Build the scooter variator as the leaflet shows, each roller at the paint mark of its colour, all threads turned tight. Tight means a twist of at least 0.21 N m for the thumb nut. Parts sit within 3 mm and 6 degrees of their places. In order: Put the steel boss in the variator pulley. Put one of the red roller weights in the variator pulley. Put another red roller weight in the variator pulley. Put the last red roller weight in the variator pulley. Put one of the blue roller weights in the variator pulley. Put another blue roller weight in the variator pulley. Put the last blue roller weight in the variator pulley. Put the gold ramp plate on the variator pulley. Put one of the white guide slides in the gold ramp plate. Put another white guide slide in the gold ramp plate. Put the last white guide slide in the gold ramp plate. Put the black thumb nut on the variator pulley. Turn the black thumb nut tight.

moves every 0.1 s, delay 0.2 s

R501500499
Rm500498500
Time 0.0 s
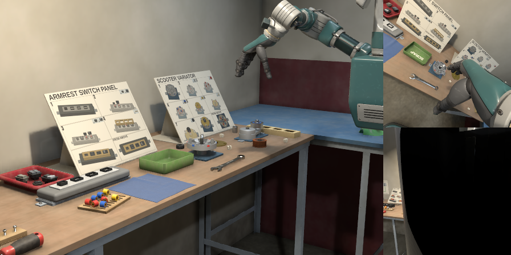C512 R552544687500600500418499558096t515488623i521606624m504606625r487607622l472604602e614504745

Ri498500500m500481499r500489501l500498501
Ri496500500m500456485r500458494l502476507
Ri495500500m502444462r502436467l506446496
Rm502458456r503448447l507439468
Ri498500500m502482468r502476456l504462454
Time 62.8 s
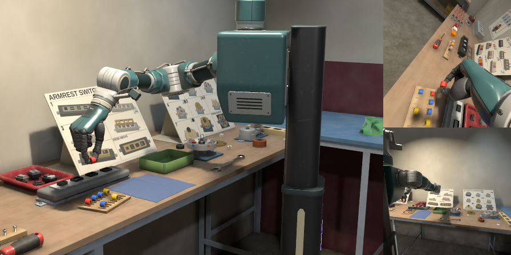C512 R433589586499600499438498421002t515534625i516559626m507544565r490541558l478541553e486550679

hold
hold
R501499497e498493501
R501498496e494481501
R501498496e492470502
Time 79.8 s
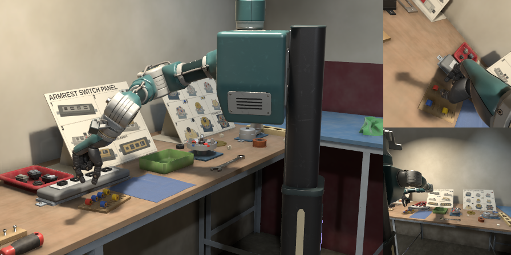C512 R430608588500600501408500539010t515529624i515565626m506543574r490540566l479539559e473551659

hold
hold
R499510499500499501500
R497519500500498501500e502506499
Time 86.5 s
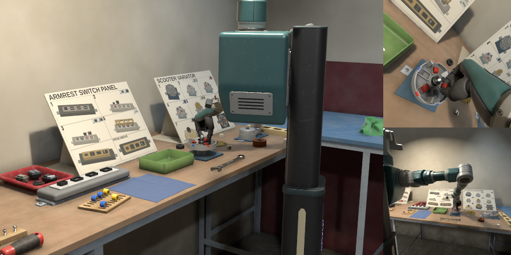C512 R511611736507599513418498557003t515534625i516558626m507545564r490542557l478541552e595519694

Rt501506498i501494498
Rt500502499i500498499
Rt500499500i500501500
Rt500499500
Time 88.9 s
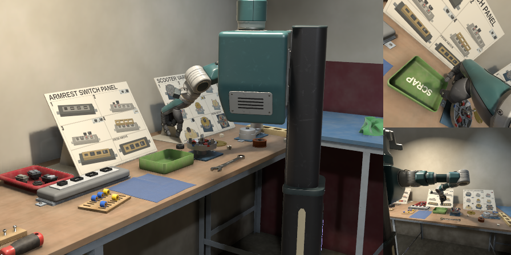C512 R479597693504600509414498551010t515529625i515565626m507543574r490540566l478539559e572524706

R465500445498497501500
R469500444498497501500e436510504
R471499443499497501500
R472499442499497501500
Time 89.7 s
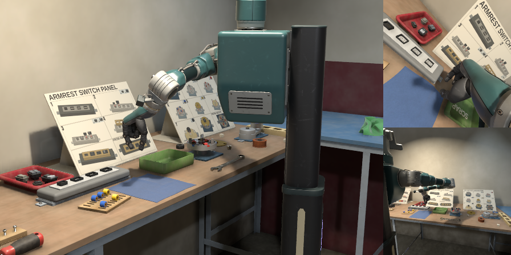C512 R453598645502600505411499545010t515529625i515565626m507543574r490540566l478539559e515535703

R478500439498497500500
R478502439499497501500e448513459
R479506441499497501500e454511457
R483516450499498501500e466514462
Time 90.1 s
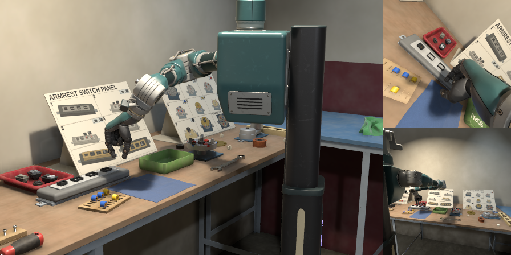C512 R443598620501600502409500541010t515529625i515565626m507543574r490540566l478539559e491541687

R488525461499498501500e478518469
R494527478499499501500e491518482
R499523492e499513493
R501514499
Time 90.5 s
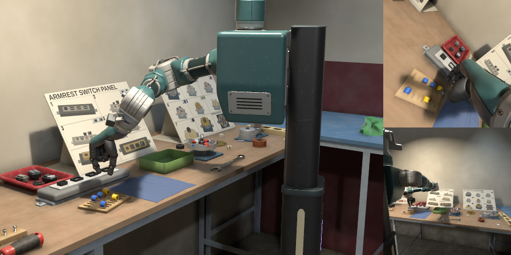C512 R438607603500600501408500539010t515529625i515565626m507543574r490540566l478539559e480547673

hold
hold
hold
R496509501500498500500
R492519502500497501500
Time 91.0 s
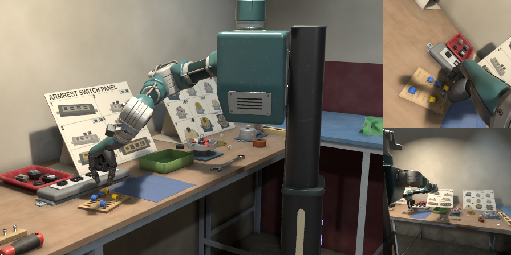C512 R438610603500600501408500539010t515529625i515565626m507543574r490540566l478539559e480549673

R493523502
R498520500
R500511499
R501504499
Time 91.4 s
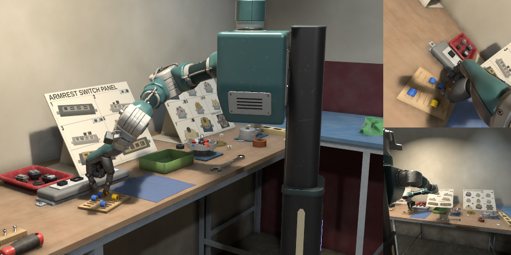C512 R435617604499600501407499537010t515529625i515565626m507543574r490540566l478539559e482553673

hold
R501500499
hold
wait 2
R501500499
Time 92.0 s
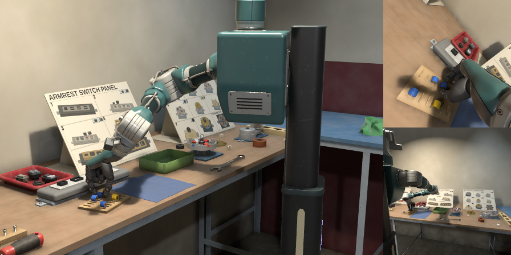C512 R435620604499600500407499537010t515529625i515565626m507543574r490540566l478539559e482554673

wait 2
Rt500506500i500494500
R501499499
Rt500506500i500493500
Rt501503499i501496499
Rt501507498i501492498m500500498r500500498l501500499
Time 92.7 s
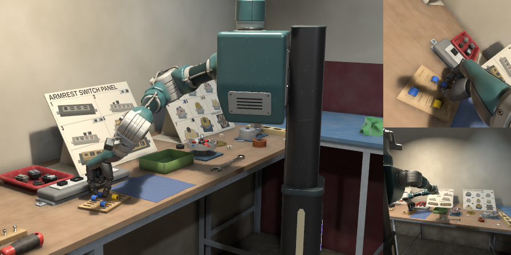C512 R435619604499600500407499537003t515534625i515561626m507543574r490540566l478539559e482554673

Rt501508497i501492497m500500497r500500497l501500497
R501493499t500509497i501492497m500500497e498493501
R501480499m500500497r500500497
R501464502m500500497r500500497l500500498
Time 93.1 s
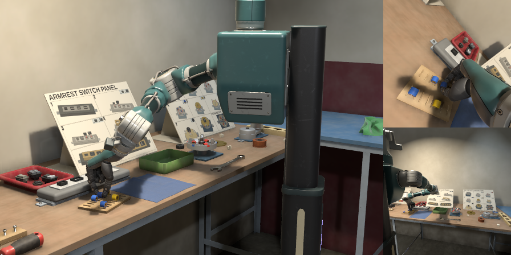C512 R436619604499600500407499537002t515534624i516559626m507543572r490540563l479539557e482553673

R504452508t501508498m500500497l500500498
R509454522500501500500m500500497r500500497l500501498e512473525
R516468541499503500500e529476539
R521484555498503500500m500500497r500501498l500501498e546483547
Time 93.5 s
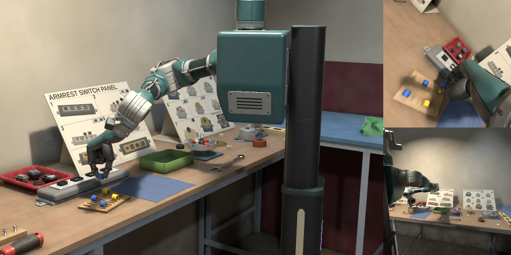C512 R437602608499600500407499537002t514535624i516559625m507544568r490540560l479539555e483544679

R524494560498503500500e557488547
R524499560498503500500e564489543
R524500559498504500500m500501499r499501499l500501499e568488537
R525500559498504501500e574488531
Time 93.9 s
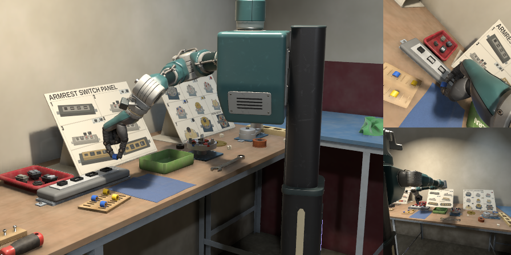C512 R446597633498600498409499541002t514535624i516559625m507544565r491541559l479540553e505538698

R527499558499503501500e576485524
R530499557499503500500
R532499556498503500500
R534499555498503501500
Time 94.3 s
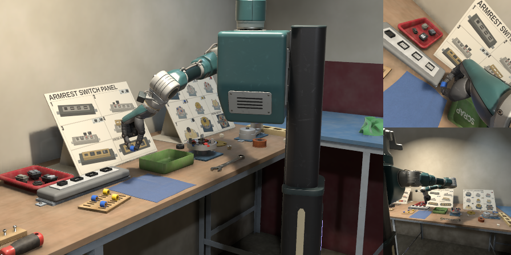C512 R456597658497600496411499546002t514535624i516559625m507545565r490541558l478541552e536532709

R536499554498504501500
R538499552498504501500
R539499552498503501500
R540500551499503501500e559488478
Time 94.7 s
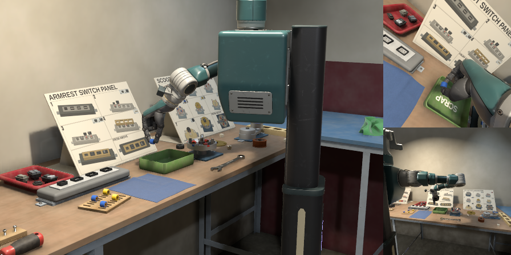C512 R471597682496600493413500550002t514535624i516559625m507545565r490541558l478541552e567525707

R541500550499503501500
R542499549498503501500
R543499549498503501500
R542501547499503501500e525484481
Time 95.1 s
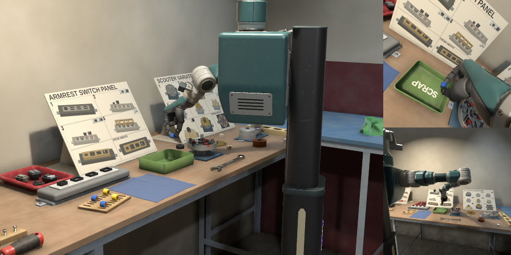C512 R487597704494599491415500553002t514535624i516559625m507545565r490541558l478541552e589519698

R540505545499503501500e517485486
R531511536499502501500e506489494
R518519521e496497502
R506521507
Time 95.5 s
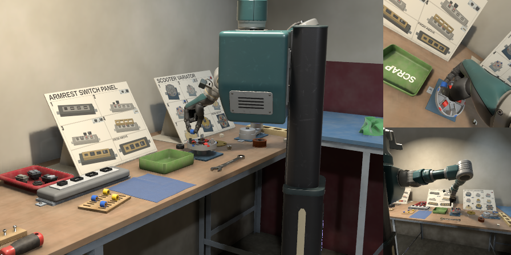C512 R503599723492599489418499557002t514535624i516559625m507545565r490541558l478541552e597513692

R501517500500501499500
R500509498
R499503498
hold
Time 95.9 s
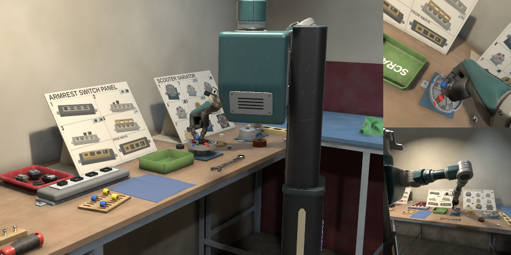C512 R505606725492599489418500557002t514535624i516559625m507545565r490541558l478541552e595514694

Rt502508498i501492498r500501499
R500500499
hold
hold
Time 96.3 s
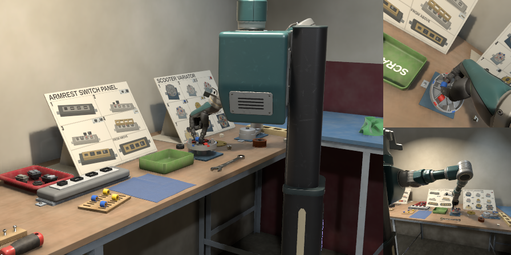C512 R505607725492599489418500557002t515535624i516559626m507545565r490542557l478541552e595514694

hold
R499500498
hold
R498500498
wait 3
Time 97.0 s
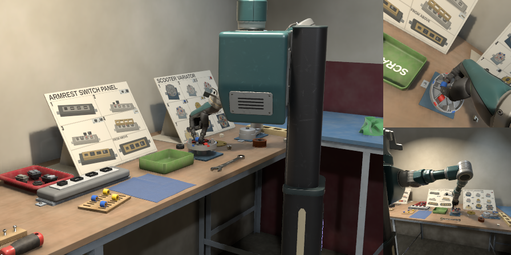C512 R504607725492599489418500557002t515535624i516559626m507545565r490542557l478541552e594514694

R500501498501499501500
R499502497501499502500
R499504497501500502500
R499504498
R500505498
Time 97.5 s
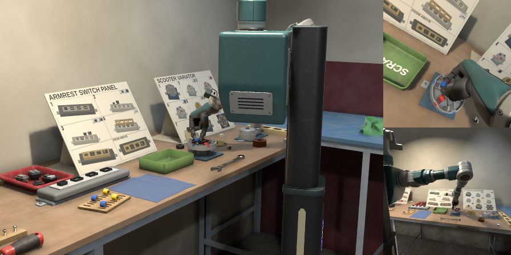C512 R504607725491599490418498557002t515535624i516559626m507545565r490542557l478541552e595515694

R499505499
R500505499
R500504499
R500500498
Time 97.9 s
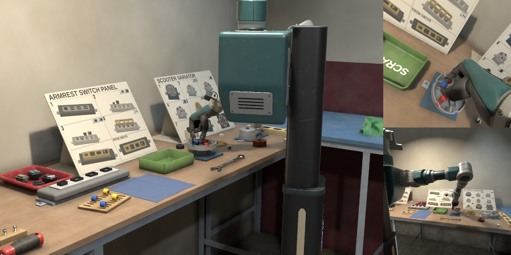C512 R504610725490599490418498557002t515535624i516559626m507545565r490542557l478541552e594516695

hold
hold
hold
hold
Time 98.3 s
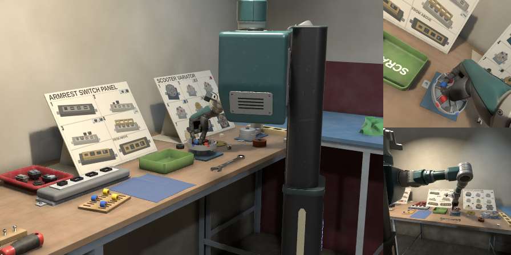C512 R504610725490599490418498557002t515535624i516559626m507545565r490542557l478541552e594516695

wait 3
R499499499501501500500
R499501499
R499503499
R500504499
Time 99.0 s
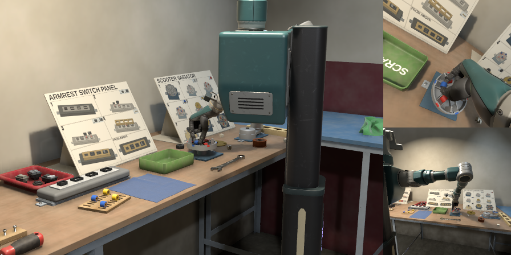C512 R504610725490599491418497558002t515534624i516559626m507545565r490542557l478541552e594517694

hold
hold
Rt500507498
Rt500504499i500496499
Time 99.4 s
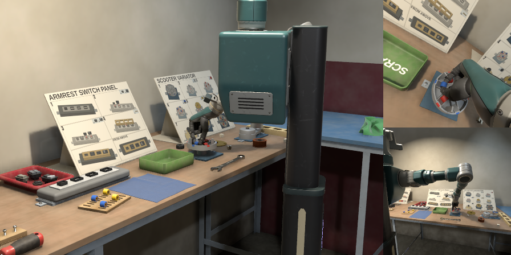C512 R504611725490599491418497558002t515534624i516559626m507545565r490542557l478541552e594517695

Rt500499500i500501500
hold
Rt500498500i500502500
Rt500498500i499502500
Rt500497500i499504500
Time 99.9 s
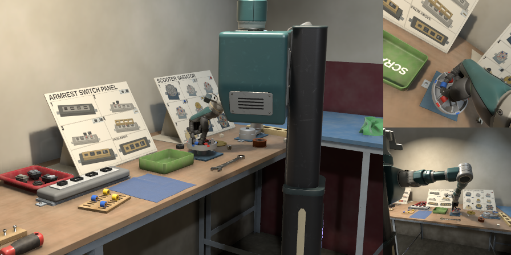C512 R504611725490599491418497558005t515533625i516560626m507545565r490542557l478541552e594517695

Rt500496500i499504500m500500502r500500502l500498502
Rt500497500r500497504l500499504
Ri500503500m500498505r500498506
Rm499499504r500500504l501500502
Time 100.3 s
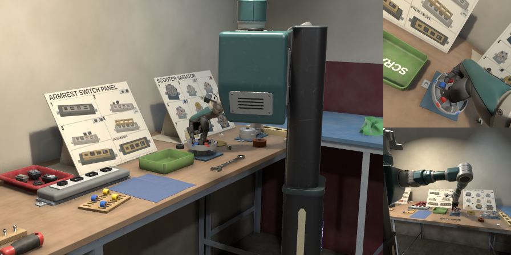C512 R504611725490599491418497558009t515529625i515563626m507545566r490541559l478540554e594517695

R500492499r500500504l501500502
R501480500t499498500m500500502r500500502
R495471492t499500500m500500502r500500502l500500502
R484470478500499500500m500500502r500500502
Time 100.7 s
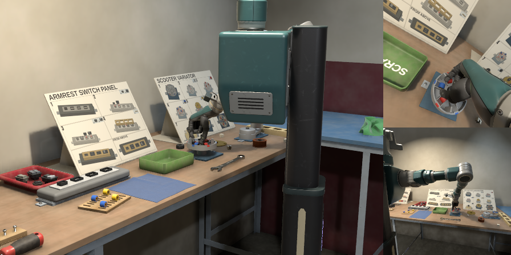C512 R504607726490599491418497558011t515528625i515565626m506543570r490540564l479540557e595515694

R472477464501498499500t500501500i500499500m500500502
R464489454501497499500m500500502l500499501
R460497450501497499500m500500502e481520516
R460500449501498499500
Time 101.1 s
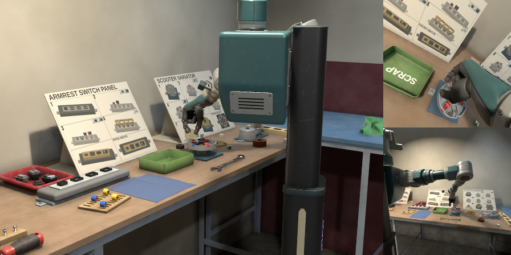C512 R495598712491599491417497556010t515529625i515565626m506543573r490540566l478540558e595516694

R460500449502498499500l501500501
R460500449502497498500
R460500449
R461500449501498499500
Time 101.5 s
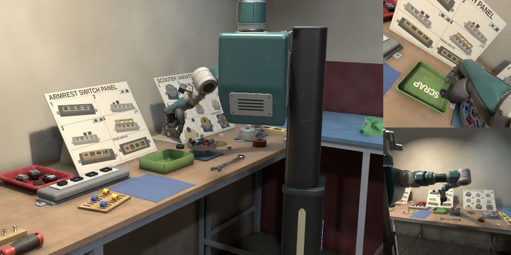C512 R478598691493600493415498553010t515529625i515565626m506543574r490540566l479539560e579524703

R464500447502497499500e434512516
R466500445502497499500e429511510
R468499444502497499500e426511503
R470500443502497499500e425512496
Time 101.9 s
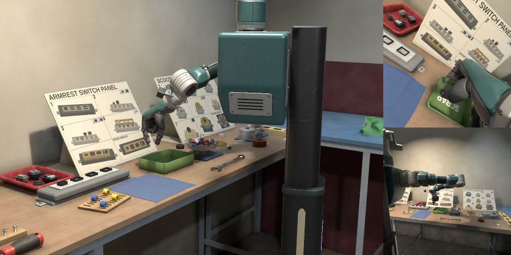C512 R463598669495600495413498550010t515529625i515565626m506543574r490540566l479539560e551529710

R473500442502497499500e426512489
R474500442502497499500e426510481
R476499441501497499500e430511474
R477499440501497499500e433511467
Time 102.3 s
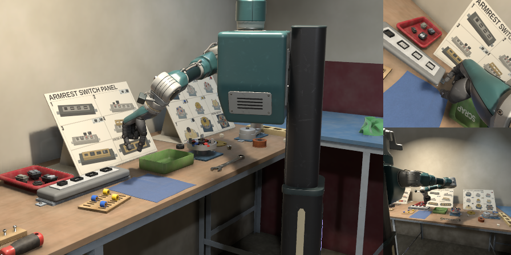C512 R452598645497600497411499546010t515529625i515565626m506543574r490540566l479539560e518534705

R479500439502497499500e436511461
R479500439e440508456
R479501439501498499500
R479503440502497499500
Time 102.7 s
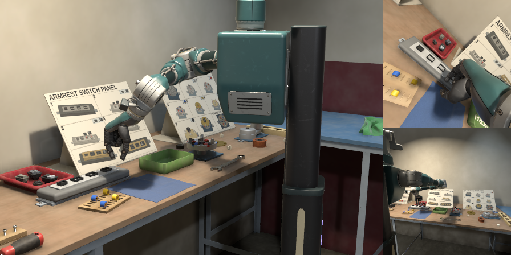C512 R443598620499600498410499543010t515529625i515565626m506543574r490540566l479539560e491538688

R483512447
R487523457501498500500e476515462
R492528474
R497526489
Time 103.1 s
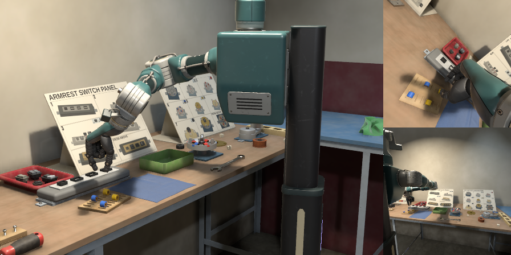C512 R435603598500600500409500540010t515529625i515565626m506543574r490540566l479539560e476544669

R500518498
R501508499
hold
hold
